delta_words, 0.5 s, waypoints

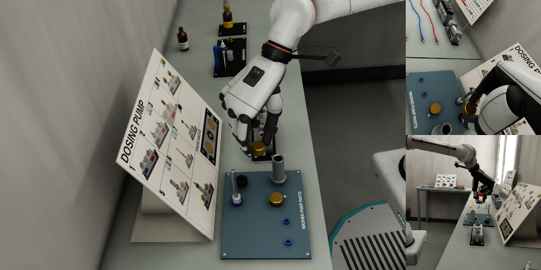R 32 640 687, -2 100 -1, -80 -2 -60, 15, tips 22 40 176, 22 88 178, 10 64 89, -14 61 79, -31 59 72. Camera 793, -9 65 75, 99 14 0

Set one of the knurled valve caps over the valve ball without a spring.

R right 18 down 32 away 117 tipaway 1 ccw 11 close 14t501515496i502486496m500499501r500500500l501500500
